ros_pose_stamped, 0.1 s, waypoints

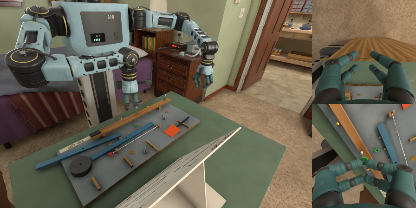R 377 -49 878, 0 -1 -100, 87 -50 0, 5, tips 19 -11 108, 19 11 108, -19 7 107, -19 -7 107. L 462 401 868, 0 0 -100, 100 1 0, 26, tips 18 21 131, 19 -21 131, -19 -20 131, -19 21 131. Base. Camera 883 -379 1274, -60 58 -54, 68 73 3
right_pose: {position: {x: 0.3770, y: -0.0489, z: 0.8780}, orientation: {x: 0.865, y: 0.502, z: -0.003, w: 0.004}}
right_gripper: {position: 0.0049}
right_thumb: {thumb_x: 0.0186, thumb_y: -0.0105, thumb_z: 0.1085}
right_index: {index_x: 0.0186, index_y: 0.0106, index_z: 0.1083}
right_middle: {middle_x: -0.0186, middle_y: 0.0067, middle_z: 0.1074}
right_ring: {ring_x: -0.0186, ring_y: -0.0066, ring_z: 0.1074}
left_pose: {position: {x: 0.4625, y: 0.4014, z: 0.8684}, orientation: {x: 0.703, y: 0.711, z: 0.001, w: 0.001}}
left_gripper: {position: 0.0256}
left_thumb: {thumb_x: 0.0185, thumb_y: 0.0213, thumb_z: 0.1309}
left_index: {index_x: 0.0186, index_y: -0.0205, index_z: 0.1308}
left_middle: {middle_x: -0.0186, middle_y: -0.0205, middle_z: 0.1309}
left_ring: {ring_x: -0.0186, ring_y: 0.0206, ring_z: 0.1311}
base: {forward: 0.0000, left: 0.0000, turn_left: 0.000}

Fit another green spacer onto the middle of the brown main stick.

right_pose: {position: {x: 0.3755, y: -0.0410, z: 0.8713}, orientation: {x: 0.865, y: 0.502, z: -0.015, w: -0.001}}
right_gripper: {position: 0.0000}
right_thumb: {thumb_x: 0.0186, thumb_y: -0.0089, thumb_z: 0.1075}
right_index: {index_x: 0.0186, index_y: 0.0074, index_z: 0.1060}
right_middle: {middle_x: -0.0186, middle_y: 0.0050, middle_z: 0.1063}
right_ring: {ring_x: -0.0186, ring_y: -0.0049, ring_z: 0.1062}
left_gripper: {position: 0.0262}
left_thumb: {thumb_x: 0.0185, thumb_y: 0.0215, thumb_z: 0.1309}
left_index: {index_x: 0.0186, index_y: -0.0202, index_z: 0.1309}
left_middle: {middle_x: -0.0186, middle_y: -0.0201, middle_z: 0.1312}
left_ring: {ring_x: -0.0186, ring_y: 0.0201, ring_z: 0.1314}
base: {forward: 0.0008, left: -0.0003, turn_left: 0.000}
